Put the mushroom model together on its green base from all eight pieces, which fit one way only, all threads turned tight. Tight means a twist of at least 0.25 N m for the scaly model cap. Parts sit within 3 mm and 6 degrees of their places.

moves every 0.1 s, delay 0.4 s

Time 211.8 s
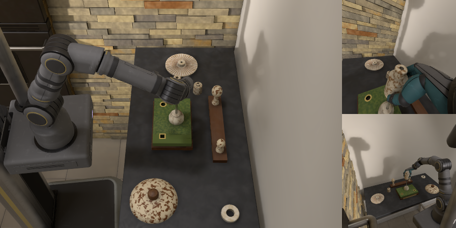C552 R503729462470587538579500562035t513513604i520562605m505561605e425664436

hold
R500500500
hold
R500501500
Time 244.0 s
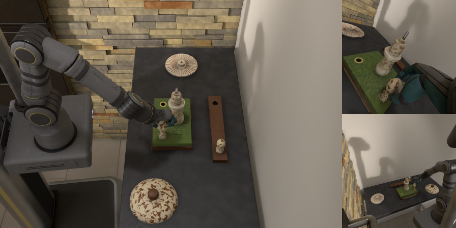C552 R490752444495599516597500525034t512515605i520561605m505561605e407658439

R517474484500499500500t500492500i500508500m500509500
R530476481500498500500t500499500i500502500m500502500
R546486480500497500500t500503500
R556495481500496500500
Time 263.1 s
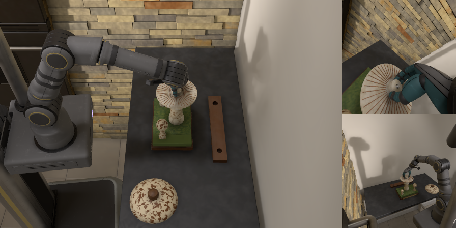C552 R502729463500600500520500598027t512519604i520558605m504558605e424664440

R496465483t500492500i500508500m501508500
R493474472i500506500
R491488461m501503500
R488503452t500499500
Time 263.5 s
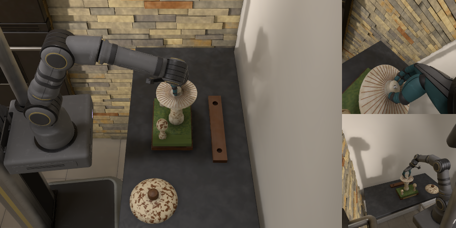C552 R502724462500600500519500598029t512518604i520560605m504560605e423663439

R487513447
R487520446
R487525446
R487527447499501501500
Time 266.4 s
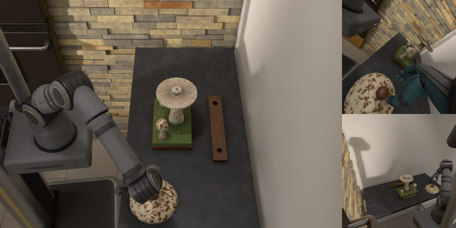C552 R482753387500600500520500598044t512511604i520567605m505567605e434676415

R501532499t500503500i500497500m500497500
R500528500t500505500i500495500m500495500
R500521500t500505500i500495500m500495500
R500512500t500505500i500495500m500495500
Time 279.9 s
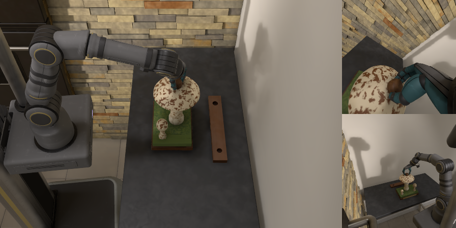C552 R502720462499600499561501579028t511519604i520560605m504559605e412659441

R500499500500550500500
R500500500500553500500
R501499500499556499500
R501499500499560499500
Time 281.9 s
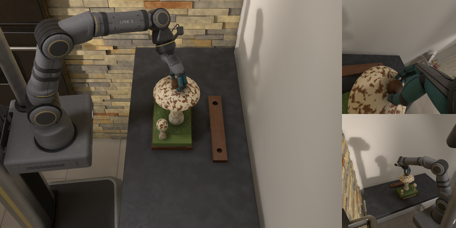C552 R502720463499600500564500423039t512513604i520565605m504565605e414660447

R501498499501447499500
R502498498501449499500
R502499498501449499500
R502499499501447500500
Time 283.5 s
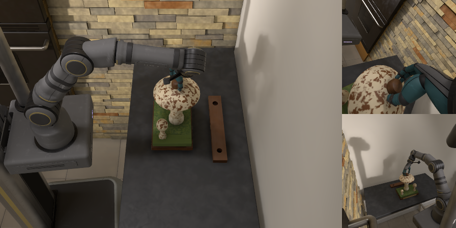C552 R503720462500600500463500593033t513516605i520562605m505562606e436671440

Rt502526492i498489497m500488495
Rt503532488i498485495m500485493
R500499500500515500500t503530489i498485496
R500499500500536500500t503531488i498484496m499483494
R500499499500554500500
R500499500500561500500t504531488
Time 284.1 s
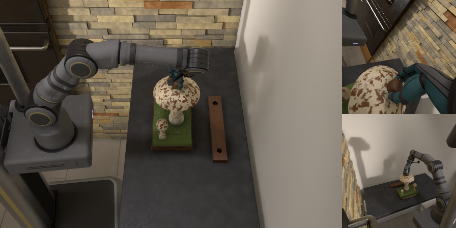C552 R502720462500600500462500593028t513519604i520560605m505560605e437672440

R500499500500563500500
R500500500500562499500
R500500499500560499500
R500500499500557500500
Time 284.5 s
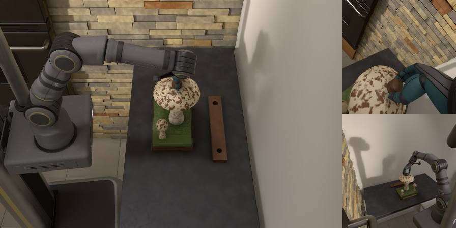C552 R502720462500600500527501596028t512519604i520560605m505559605e424663440

R500500499500555500500
R500500499500552500500
R500500500500551500500
R501500500499551500500
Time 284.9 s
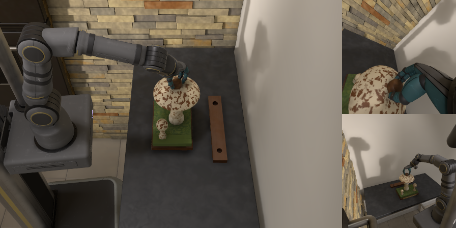C552 R502720462499600500581501559028t512519604i520560605m505560606e406658441

R501500500499553500500
R501500499499556500500
R501500499499559500500
R501500499499562500500
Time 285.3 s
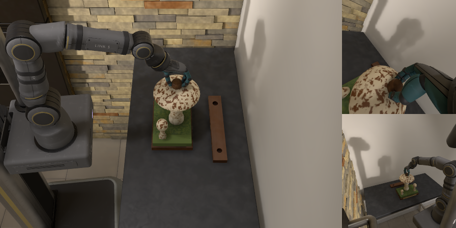C552 R502720463499600501600501498028t512520604i520560605m504560606e401658442

R501500499498563500500
R501500499499563500500
R501500499499563501500
R501500499500563501500
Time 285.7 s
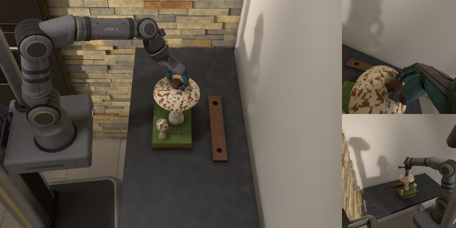C552 R502720463500600501574501432028t513519604i520560605m505560606e411659446

R501500499499563501500t503530489m500484493
R500500499499548501500t501515496i499492498m500492497
Rt501500500i500501500m500499500
R500500499500494501500t501499500m500501500
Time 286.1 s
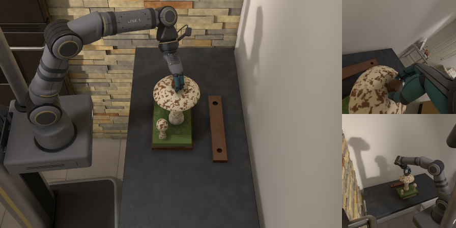C552 R502720463500600501504501400028t512519604i520560605m504560606e428667453

R500500499500466500500t501499500i500502500m500501500
R500499499500448500500t500499500i500502500m500502500
R500499499500441500500t499498500i500503500m500503500
R500499499500439500500t499493500i500506500m500506500
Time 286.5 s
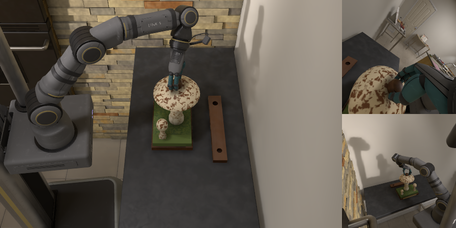C552 R502721463500600500471500404032t513517605i520562605m504561606e437674457

R500499499500439500500i500503500m501504500
R500499499500439500500t500497500
R500499499500439500500t500501500
R500499499500441500500
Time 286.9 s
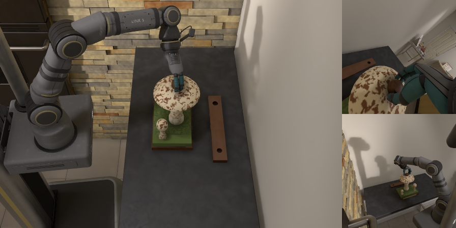C552 R503721463500600500534500406038t512514605i520565605m504565606e422663451

R500499499501443500500
R500499499501445500500
R501499498501448499500m500499499
R502499498501450499500
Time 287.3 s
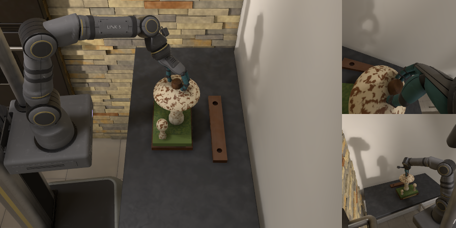C552 R502721463499600499590501456042t512512605i520567605m505567606e406658444

R503499498501449500500
R503498499501447500500
R503498500501444500500
R502499501502441500500
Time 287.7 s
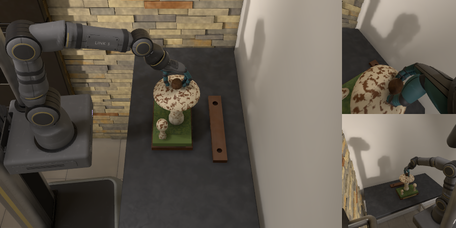C552 R502721462500600499596501528041t512512605i520566605m505566605e401658441

R502499501502439500500
R501499500502438501500
R501499500501438501500
R501500499501439501500t500501500i500499500m500499500
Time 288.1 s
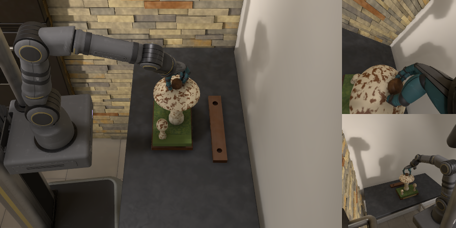C552 R502721462500600498562501578041t512512605i520566605m505566605e411659441

R501500500501453501500t500505500i500495500m500496500
R500500499501473501500i500495500
R499500499500489501500t500505500i500495500m500496500
R499500499500498500500t500505500i500494500m500496501
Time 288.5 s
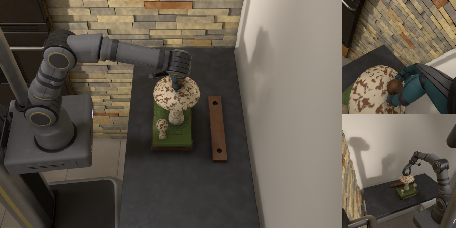C552 R502720462501600499490501599041t512512605i520566605m505566605e430667440

R500500500500515500500t500502500i500499500m500501500
R500500500500537500500t501509498i499495499m500497499
R500499499500554500500t502521494i499490497m500491496
R500499499500562500500t505531488i498484495m499485494
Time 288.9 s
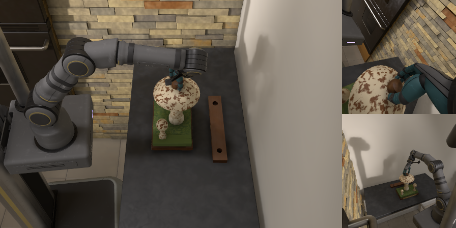C552 R502720462500600500466500594032t512517605i520561606m505562605e436671440

R500499500501563500500i498484495
R500499500501563500500t506531488i497483495m499485495
R500499500500561500500m500485495
R500499500500558500500
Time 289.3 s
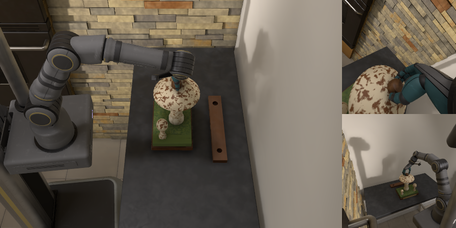C552 R502721462500600499522501598028t511519604i521560605m505560604e422663440

R500499500500555499500
R500499500500553499500
R500499500500551499500
R501499501500552500500
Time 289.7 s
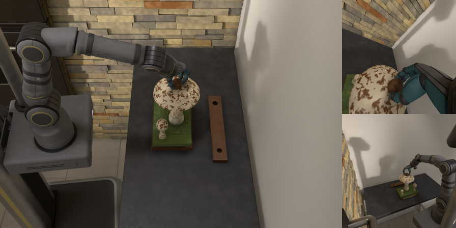C552 R502721462499600500588501547028t511520604i520560605m504560604e406658441

R501499500500555500500
R501499500499559499500
R502499500499562499500
R502499500499563499500
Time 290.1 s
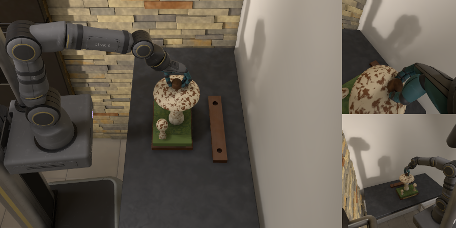C552 R502721462499600501600501493028t512520604i520561605m505560605e402658442

R502499499499563500500
R502499499499563500500
R501499499499563500500
R501499499499548500500
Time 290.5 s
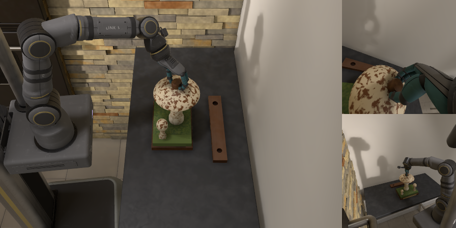C552 R502721463500600501568501426028t511520604i520560605m505560605e412660447

R501499499499526501500
hold
R501499498500502500500
hold
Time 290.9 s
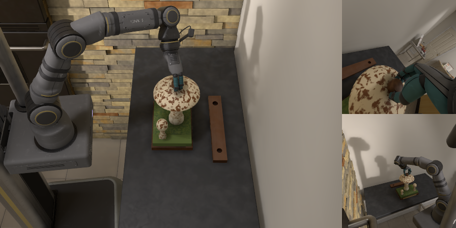C552 R502721463500600500500500400028t511520604i520560605m504560605e429668454

hold
R501499498500498500500t506528490i498484495m500487495
R501499498500493500500t503513497i499493498m500494498
R501499498500476500500t500499500i500501500m500500501
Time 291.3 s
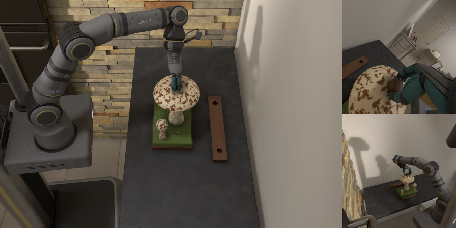C552 R502721463500600500492500400028t511520604i520560605m504560605e431669455

R501499498500457500500m500501500
R501499499500443500500t499499500i500502500m500502500
R500499499499438500500t499499499i500502500m500502499
R500499499499438500500t499498499i500504500m500504500
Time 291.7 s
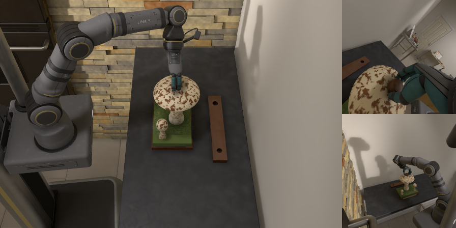C552 R502721463500600500503500400030t512518604i520561605m504560605e429667454

R499499499500438500500t500494499i500505500m501506500
R500499499500440500500t501495500i500503500m501503500
R500499499501442500500t501498501i500501500m501501500
R501499499501445500500
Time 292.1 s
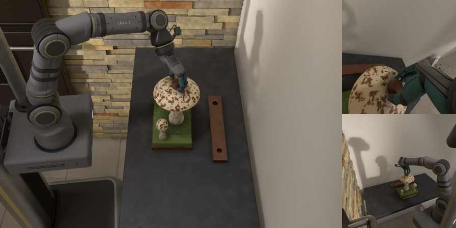C552 R502721463500600500569500428035t512515604i520563605m504563605e412660447

R501499499501448500500
R502499498500449499500t500501500
R502499499501448499500
R502499500501446499500
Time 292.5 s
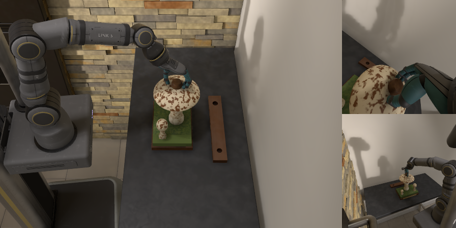C552 R502721463499600500600501501042t512511604i520566605m505566605e402658442

R502499500501443500500
R502499500501440500500
R502499500501438500500
R501499501502437501500
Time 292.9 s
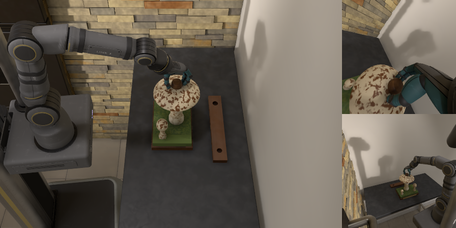C552 R502721462500600499584501555041t512512604i520566605m505566605e405658441

R500500500501437501500
R500500500501441501500t500503500i500497500m500498500
R500500499501458501500t500505500i500495500m500496500
R500500500501477501500i500495500m500496500
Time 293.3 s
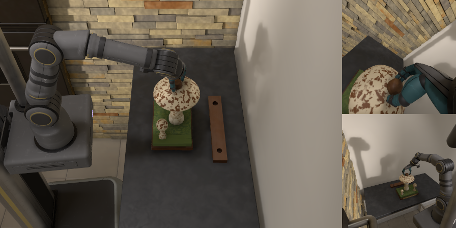C552 R502721462501600499523501597041t512512604i520566605m505566605e422663441

Rt500504500i500495500m500496500
R500500499500502500500t500504500i500498500m500496500
R500500499500522500500t500499500i500501500m500496500
R500500499500543500500t501511498i499495499m500496499
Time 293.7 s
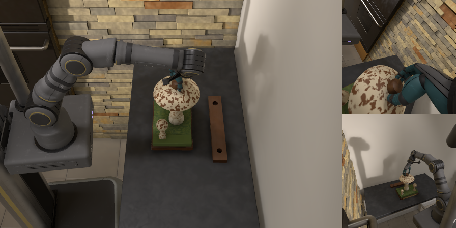C552 R502721463500600500467500595034t512516604i520562605m505563605e436671440

R500499499500557500500t502523494i499488497m500491497
R500499499500562500500t504532488i498483495m499486494
R500499500500564500500t505530489
R500499500500563500500t505531488i498483495m499485494
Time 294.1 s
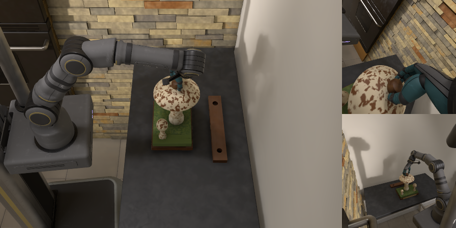C552 R502721463500600500489500599031t512517604i520561605m505561605e431667440

R500499500500560500500m500485495
R500499500500557500500t506530488
R500499500500554499500
R500499500500551499500
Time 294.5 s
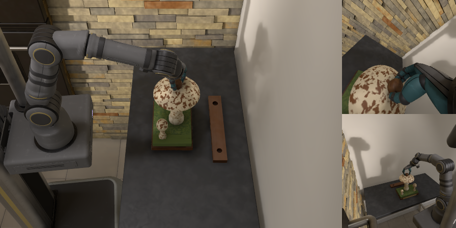C552 R502721462499600499563501578028t511519604i520560605m504560604e412659441

R500499501500550499500
R501499501500552499500
R501499501499555499500
R501499500499559499500
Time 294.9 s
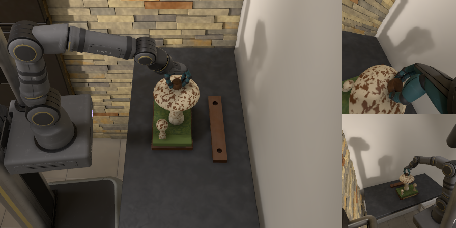C552 R502721462499600500598501520027t512520604i521560605m505560605e402658441

R502499500499562500500
R502499500499563500500
R502499500499563500500
R502499499499563500500
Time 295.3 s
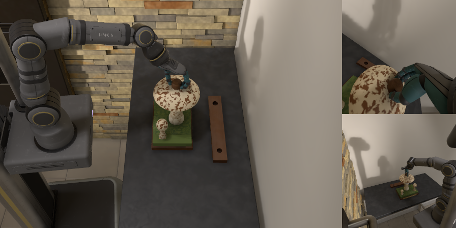C552 R502721462499600500589501455028t511520604i521560605m505560605e406658444

R501499499499561500500t506525492i497486497m500488496
R501499499499543500500t502510498i499495499m500495499
R501499499499518500500t501500500i500501500m500501500
R501499499500485500500t500499500i501501500m500501500
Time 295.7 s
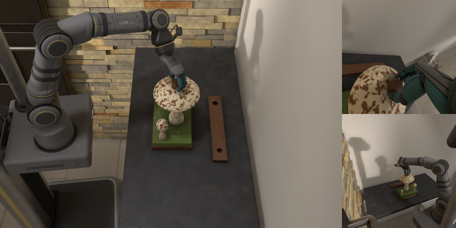C552 R502721463500600501521501402028t511519604i521559605m505559605e422664451

R501499499500459500500t501499500i500502500m500502500
R500499499500444500500t501499500i500502500m500502500
R499499499500439500500t500495500i500505500m500505500
R499499499500438500500t500494500i500505500m500505500
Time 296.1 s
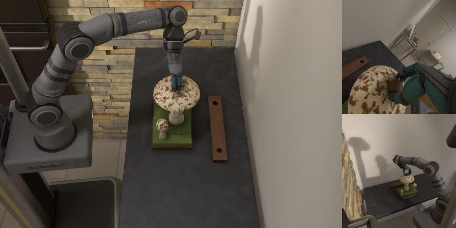C552 R502721463500600500508500400032t511516604i521561605m505561605e429668454

R500499499500438500500t501496500i499502500m500502500
R500499499500439500500t501499500
R500500499500441500500t501501500i499500500
R501499499501445500500
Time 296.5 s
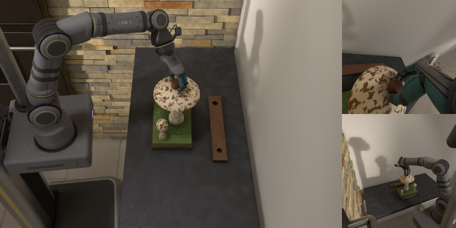C552 R502721463500600500574500433042t512512604i521566605m505566605e413660447

R501499498501448500500
R502499498501449500500
R502499499501448499500
R502499500501447499500
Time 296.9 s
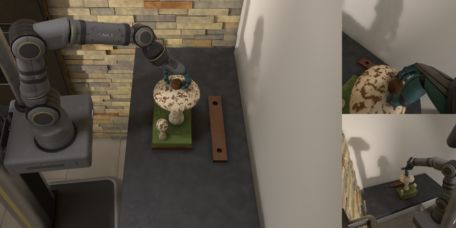C552 R502721463499600499600501491041t513512604i520566605m505566605e402658442

R502499500501443499500
R502499500501440500500
R502499500501438500500
R501499500501437501500
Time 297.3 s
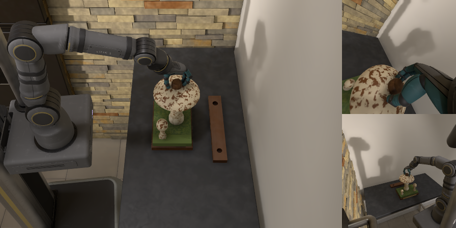C552 R502721462499600499585501553041t513512604i520566605m505566605e405658441

R501500500501437501500
R501500500501439501500t500502500i500498500m500498500
R501500499501456501500t500505500i500495500m500495500
R500500500501476501500t500505500
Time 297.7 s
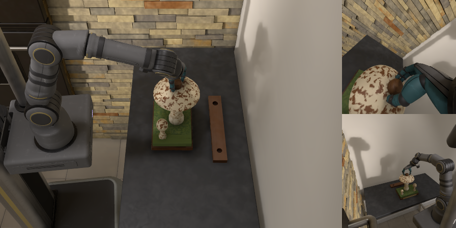C552 R502721462501600499526501597041t513512604i520566605m505566605e421662441

Rt500505500i500495500m500495500
R499500499500498500500t500504500i500501500m500495500
Ri500498499m500498499
Rt501516496i499492498m500493497
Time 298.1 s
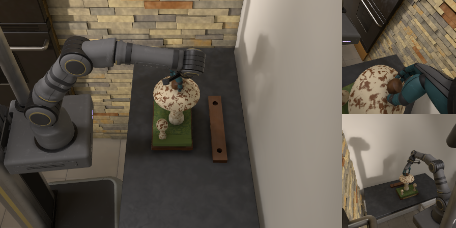C552 R503721463500600500468500595034t513516604i520563605m505562605e436671440

Rt503526492i498487497m500488495
R500500499500502501500t502522493i499490498m500489496
R500499500500519501500t502521494i499490498
R500499500500539500500i499489498
R500499500500555499500t503522493m500488496
R500499500500560499500
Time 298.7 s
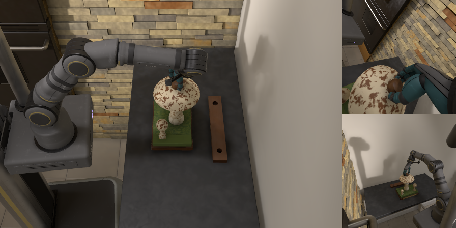C552 R502721462501600500466500594029t512519604i520561605m505560605e436671440

R500499500500561500500t504526491i498487497m500487495
R500499499500560500500t504529489i498486496m500486494
R500500500500559500500
R500500500500557499500t505529489m499485495
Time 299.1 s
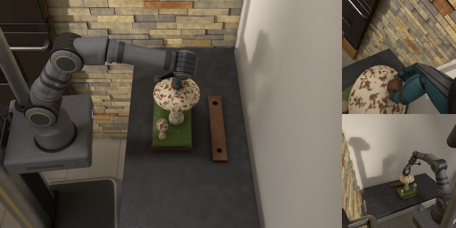C552 R502721462500600499524501597028t512519604i521560605m505560605e422663440

R500500500500554499500
R500500500500551499500
R501499500500547500500
R501499500500540499500
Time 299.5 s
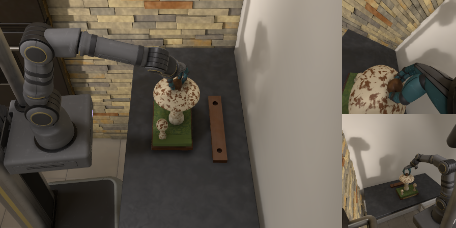C552 R502721462499600499584501555028t512520604i521560605m505560605e406658441

R502499500499533499500
R502499500499529500500
R502499500500528500500
R501499499500528500500
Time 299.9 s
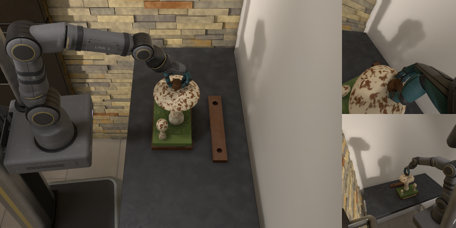C552 R502721462499600500600501504028t512520604i521560605m504560605e401658442

R501499499500528500500
R501499499500528500500
R501499499500528500500
R501499499500528500500t508529489i497485496m500485494
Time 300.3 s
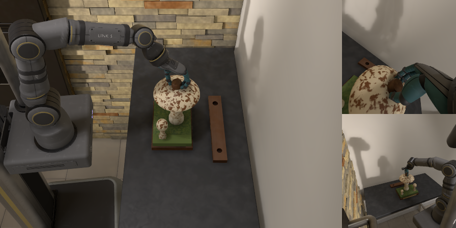C552 R502721463500600500595500468028t511519604i521560605m504560605e404658443

R501499498500528500500
R501499498500528500500
R500499498500526500500t511529489
R500499498500521501500
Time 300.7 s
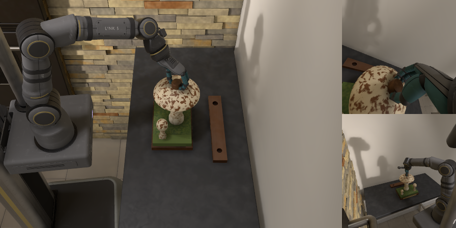C552 R502721463500600500575500434027t509520604i521559605m505560605e410659446

R500499498500515501500
R500499499500511500500
R500499499500510500500t513530488i496486496
R500499499500510500500
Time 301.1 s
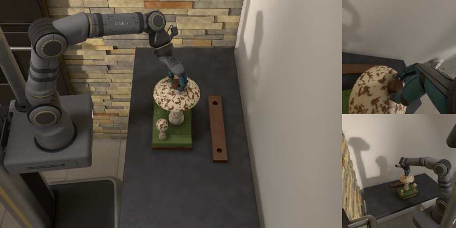C552 R502721463500600500554500416028t509519604i521559605m505560605e417661449

R500499499500510500500
R500499499500511500500t515530488
R500499498500511500500
R500500499500498500500
